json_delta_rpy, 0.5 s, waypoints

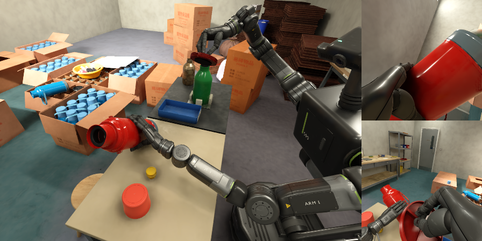R 555 -205 421, 31 52 -79, 95 -12 29, 0, tips 17 38 124, 22 53 126, 7 52 125, -12 50 121, -27 49 109. L 831 -34 130, 94 -6 -34, -21 66 -72, 96, tips 1 3 123, 21 -127 111, 4 -127 114, -12 -126 110, -28 -119 90. Camera 638 487 634, 0 -79 -62, -100 -3 4

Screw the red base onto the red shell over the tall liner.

{"right": {"position": {"x": -5.6, "y": 9.8, "z": 6.3}, "rotation": {"roll": -1.1, "pitch": -6.5, "yaw": 7.0}, "thumb": {"thumb_x": 3.9, "thumb_y": 46.1, "thumb_z": -29.1}, "index": {"index_x": -4.1, "index_y": -32.7, "index_z": -17.9}, "middle": {"middle_x": -2.0, "middle_y": -14.2, "middle_z": -8.1}, "ring": {"ring_x": 0.3, "ring_y": -5.1, "ring_z": -2.3}, "little": {"little_x": 0.3, "little_y": 0.5, "little_z": -0.1}}, "left": {"position": {"x": 10.0, "y": 32.4, "z": -24.2}, "rotation": {"roll": -18.3, "pitch": 6.4, "yaw": -1.2}, "thumb": {"thumb_x": -2.6, "thumb_y": -34.1, "thumb_z": 1.9}, "index": {"index_x": -0.4, "index_y": 9.6, "index_z": 5.4}, "middle": {"middle_x": -0.3, "middle_y": 6.3, "middle_z": 2.5}, "ring": {"ring_x": -0.2, "ring_y": 5.9, "ring_z": 3.0}, "little": {"little_x": 0.8, "little_y": 2.3, "little_z": 2.3}}}
